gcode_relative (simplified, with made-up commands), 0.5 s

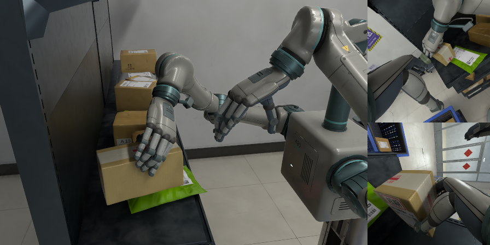R 604 139 174, 63 11 -77, -26 96 -8, 85, tips 16 -8 122, 21 97 121, 5 87 123, -13 87 119, -28 89 104. L 398 201 262, 0 0 -100, -100 0 0, 93, tips 15 10 122, 21 -103 119, 4 -105 123, -13 -106 119, -28 -102 98. Camera 593 724 534, -12 -90 -43, -99 13 0

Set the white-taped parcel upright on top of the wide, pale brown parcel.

T1 G91 G1 X-0.1 Y-110.4 Z21.5 A-0.1 B-0.1 C-4.9 S70.2
